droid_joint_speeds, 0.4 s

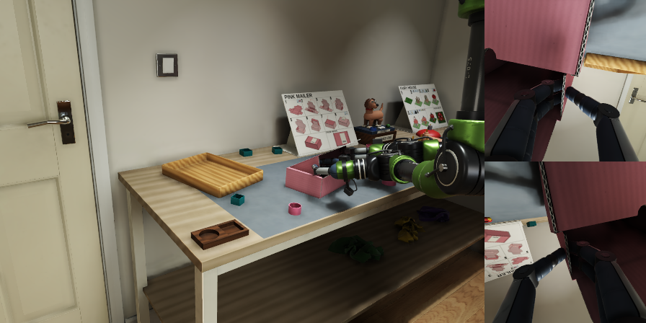R joints -29 -20 98 -82 -48 1, 513 -97 908, 91 34 -22, -33 94 11, 0, tips 0 -6 144, 12 7 146, -12 9 146. L joints -42 -18 95 -80 -73 5, 489 98 904, 97 -13 -22, 11 99 -10, 0, tips 0 7 144, 12 -7 146, -12 -6 146. Torso joints 698. Base. Camera -146 997 1277, 71 -63 -32, -66 -75 3

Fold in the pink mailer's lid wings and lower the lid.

[0.00, 0.00, 0.00, 0.00, 0.00, 0.00, 1.00, 0.000, 0.000, 0.000, 0.000, 0.000, 0.000, 0.000, 0.000, 0.000, 0.00, -0.01, 0.01, 0.00, 0.00, 0.00, 1.00, 0.000, 0.005, 0.004, 0.000, -0.005, 0.003, 0.000, -0.003, 0.002, 0.000, 0.000, 0.000, 0.000]
